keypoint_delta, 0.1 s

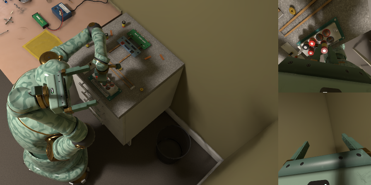R -120 763 405, 96 -10 24, 25 2 -97, 110. L -141 1423 787, 1 100 0, -4 0 -100, 22. Base. Camera 1508, 4 89 45, 100 -4 0

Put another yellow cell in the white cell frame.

R500500500 L500502501500499507500499495 B500500500
